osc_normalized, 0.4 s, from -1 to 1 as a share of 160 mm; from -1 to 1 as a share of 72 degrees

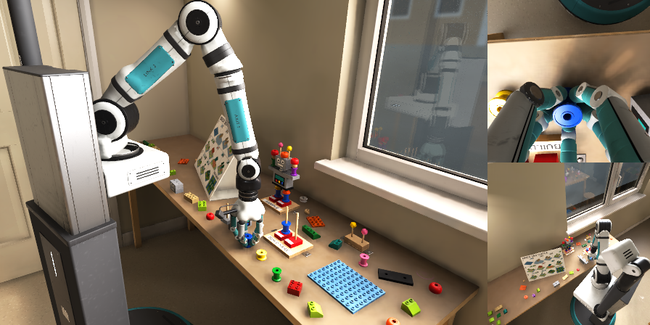R 307 -295 22, 0 0 -100, 95 31 0, 17, tips 0 -17 148, 14 -5 148, 9 12 148, -10 14 148, -17 -5 148. Base. Camera -372 -870 619, 71 62 -35, 66 -75 1

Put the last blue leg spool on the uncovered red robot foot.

[0.004, -0.002, 0.063, 0.001, 0.001, -0.007, 1.00, 0.000, 0.093, -0.061, -0.132, 0.045, -0.094, -0.082, -0.115, -0.098, 0.084, -0.117, -0.089, 0.133, 0.043, -0.094, 0.000, 0.000, 0.000]
